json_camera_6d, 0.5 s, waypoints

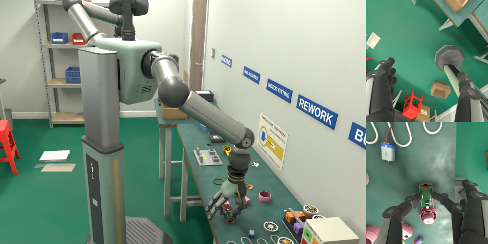R 175 344 1093, -9 93 35, -99 -6 -11, 19, tips 0 -20 145, 23 78 145, 0 16 147, -23 80 144. L -402 -358 1906, -4 94 35, 71 27 -65, 126, tips 0 76 145, 23 -74 147, 0 -74 147, -23 -74 147. Base. Camera 727, 4 -94 -35
{"right": {"position": [0.175, 0.344, 1.093], "rotation": [0.080, 0.358, -0.930, -0.993, -0.056, -0.107], "gripper": 0.019, "thumb": [0.000, -0.020, 0.145], "index": [0.023, 0.078, 0.145], "middle": [0.000, 0.016, 0.147], "ring": [-0.023, 0.080, 0.144]}, "left": {"position": [-0.402, -0.358, 1.906], "rotation": [0.708, -0.223, 0.670, 0.705, 0.274, -0.654], "gripper": 0.126, "thumb": [0.000, 0.076, 0.145], "index": [0.023, -0.074, 0.147], "middle": [0.000, -0.074, 0.147], "ring": [-0.023, -0.074, 0.147]}, "base": [0.000, 0.000, 0.000]}

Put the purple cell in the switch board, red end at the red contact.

{"right": {"position": [0.175, 0.325, 1.086], "rotation": [0.080, 0.358, -0.930, -0.993, -0.055, -0.107], "gripper": 0.046, "thumb": [0.000, -0.033, 0.145], "index": [0.023, 0.102, 0.130], "middle": [0.000, 0.031, 0.147], "ring": [-0.023, 0.102, 0.129]}, "left": {"position": [-0.402, -0.358, 1.906], "rotation": [0.708, -0.222, 0.670, 0.705, 0.274, -0.654], "gripper": 0.126, "thumb": [0.000, 0.076, 0.145], "index": [0.023, -0.074, 0.147], "middle": [0.000, -0.074, 0.147], "ring": [-0.023, -0.074, 0.147]}, "base": [0.000, 0.000, 0.000]}
